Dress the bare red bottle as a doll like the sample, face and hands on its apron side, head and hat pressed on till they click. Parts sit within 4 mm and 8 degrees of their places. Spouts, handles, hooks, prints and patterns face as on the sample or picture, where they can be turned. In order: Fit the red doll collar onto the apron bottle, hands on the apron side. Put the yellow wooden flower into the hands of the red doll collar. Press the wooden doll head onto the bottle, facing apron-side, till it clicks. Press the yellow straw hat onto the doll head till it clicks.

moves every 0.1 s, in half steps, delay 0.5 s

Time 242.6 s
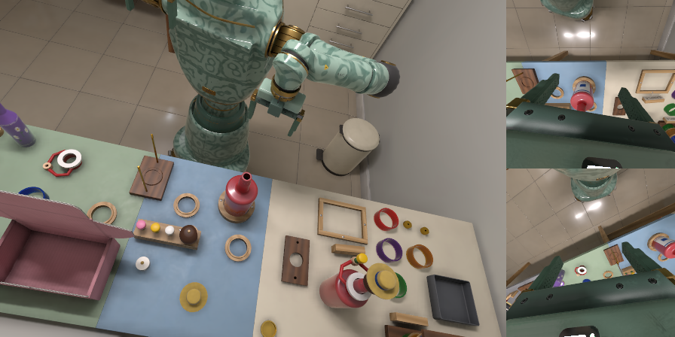C559 R457624423500600500593500463110e397595455 L542655372499600499593500462110e608619393

hold
B501500501
B503501502
R500500500 L500500500 B505503504
B508505506
B511506508
B514507509
B517508511
B519509513
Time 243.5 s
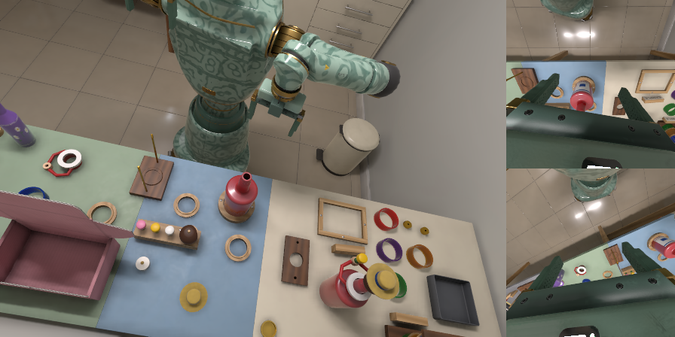C559 R457624422500600500593500463110e397595453 L542655371500600499593500463110e609619392

B520510515
B522512516
B523512517
B524513517
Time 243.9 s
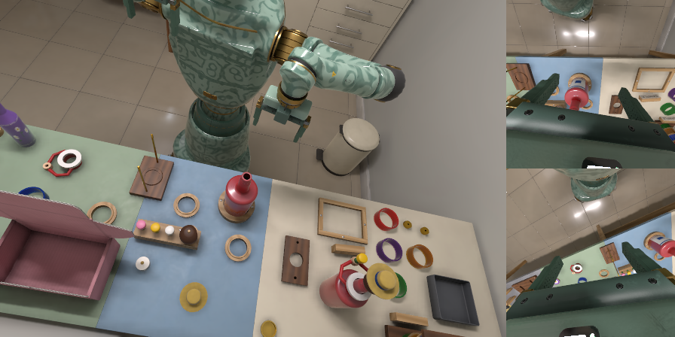C559 R460624414500600500594500466110e399595443 L546655366500600499594500466110e613619388

L500498502 B526513518
B527514519
B527514519
B527514519
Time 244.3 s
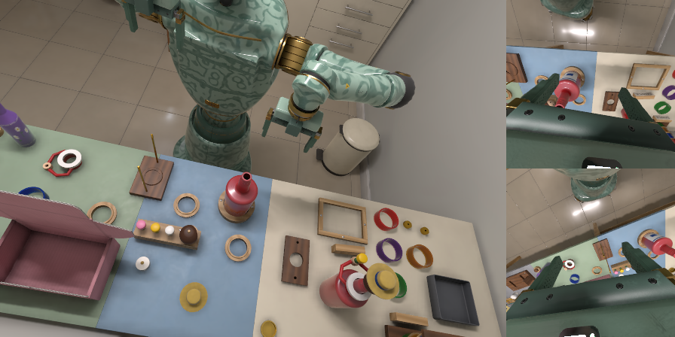C559 R465624401500600500596500471110e402595427 L554655357499600499595500470110e619619383

B526513519
B526513519
B525513518
B524513517
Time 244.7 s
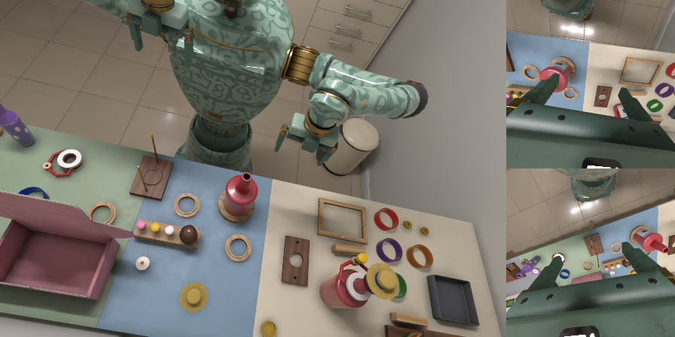C559 R472624385500600500597500476110e408595408 L563655347500600499597500476110e626619376

B522512516
B521511515
B519510514
B517508512
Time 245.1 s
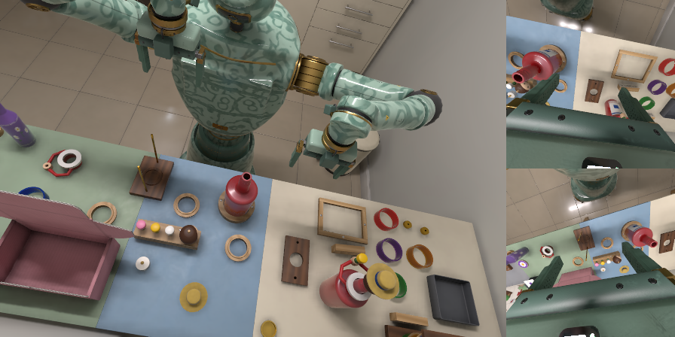C559 R479624370500600500598500482110e414595389 L572655337500600499598500481110e634619370

B515507510
B512506508
B509505507
B507504505
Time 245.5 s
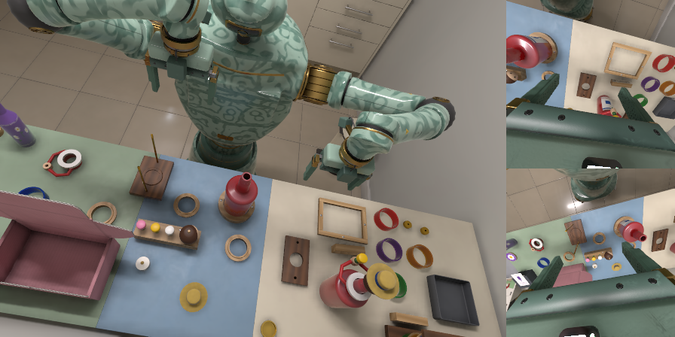C559 R486624359500600500599500486110e420595374 L581655330500600499599500486110e641619366

B504502503
hold
hold
hold
